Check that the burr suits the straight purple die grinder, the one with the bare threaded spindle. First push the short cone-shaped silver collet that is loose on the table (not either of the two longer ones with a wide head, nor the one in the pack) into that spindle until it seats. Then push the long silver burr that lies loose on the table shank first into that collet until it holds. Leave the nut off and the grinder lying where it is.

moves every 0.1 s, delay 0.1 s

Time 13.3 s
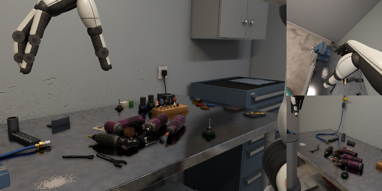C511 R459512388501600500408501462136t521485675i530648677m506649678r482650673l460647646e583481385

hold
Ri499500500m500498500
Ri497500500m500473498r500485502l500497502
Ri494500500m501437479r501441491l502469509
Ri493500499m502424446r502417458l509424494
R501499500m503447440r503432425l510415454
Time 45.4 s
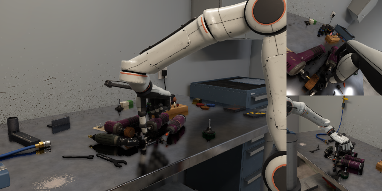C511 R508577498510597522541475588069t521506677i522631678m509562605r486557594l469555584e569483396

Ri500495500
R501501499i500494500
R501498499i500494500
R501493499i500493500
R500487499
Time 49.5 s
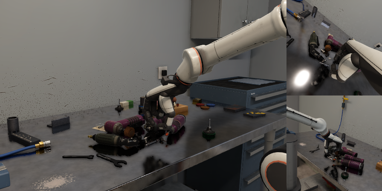C511 R512575473495600505439493579007t525546654i525588656m509561605r486557594l470555585e598484366

R499503499
R498508498
R497514497500499499500
R497519496
R497520496500499500500
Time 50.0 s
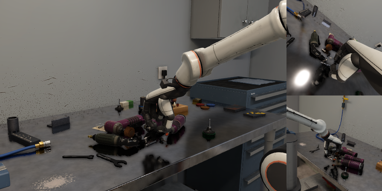C511 R512579472496600505438493578008t525546654i525588656m509561605r486557594l470555585e597483368

R497518497
R499515498
R500513499
R500509499
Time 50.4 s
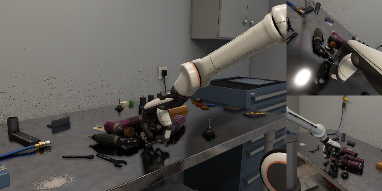C511 R511586471496600505438494578008t525546654i525588656m509561605r486557594l470555585e596482370

R500506500
R500504500
R500503500
hold
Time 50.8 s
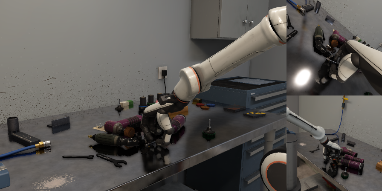C511 R511589471496600505438493578007t525546654i525588656m509561605r486557594l470555585e595482371

hold
Rt500504501i500496500
Ri500495500
Rt500504501
Rt500502501i501495500
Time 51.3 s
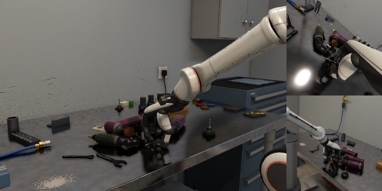C511 R511589471496600505438493578002t525550654i525584656m509561605r486557594l470555585e595482371

Rt500502501i501495500
Ri501495500
Rt500503500i500495500
Rt500503500i500495500
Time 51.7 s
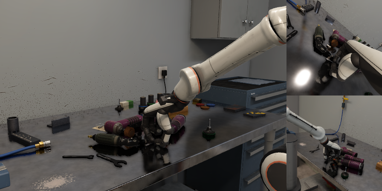C511 R511589471496600505438493578000t525552654i526579656m509561605r486557594l470555585e595482371

Rt500503500
Rt500503501
Rt500500499i500499500
Rt501502498i501497498m500501497r500500497l501500498
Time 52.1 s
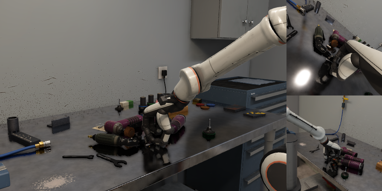C511 R511589471496600505438493578000t524555655i526576657m509561605r486557594l470555585e595482372

Rt501505497i501494497m500499495r500500496l501501496
Rm500500495r500500496
Rm500500495r500500496l501501496
Rm500500495r500500496l501501497
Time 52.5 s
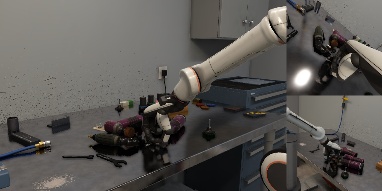C511 R511589471496600505438493578000t525554654i527575656m509561600r486557590l470556581e595482372

Rm500500496r500501496l501501497
Rm500500496r500501496l500501497
Rm500500496r500501496l500501497
Rm500500496r499501496l500501497
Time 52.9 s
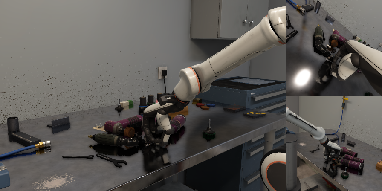C511 R511589471496600505438493578000t525554654i527575656m510562594r486558585l470558576e595482372

Rm500501496r499501496l500501497
hold
Rm500502498r500502498l500501498
hold
R500500499
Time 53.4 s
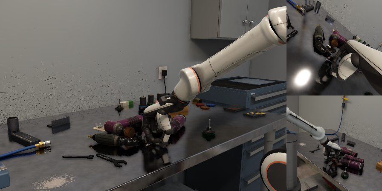C511 R511589471496600505438493578000t525554654i527575656m510563589r486560580l469560572e595482372

R500496499
R500490500
R500485501500499500500
R499482502500497499500
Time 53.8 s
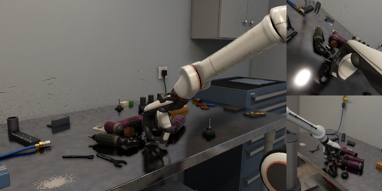C511 R511587471496600505438493578000t525554654i527575656m510564589r486560580l469560572e595482371

R497482505500494499500
R495487511499490499500
R493493515498485498500
R491496518498482498500
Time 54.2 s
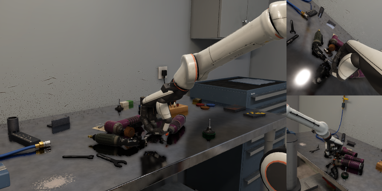C511 R509580475498600503426496568000t525554654i527575656m510564589r486560580l469560572e592482374

R490496519499482499500
R490497520499482499500
R491498519499482499500
R492502517499486499500
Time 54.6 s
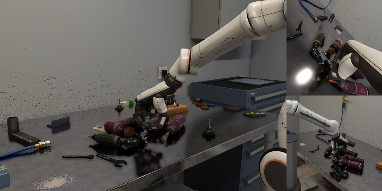C511 R505579483499600501412499548000t525554654i527575656m510564589r486560580l469560572e585481383

R494505513499490499500
R496509507
R497510503
R499508501
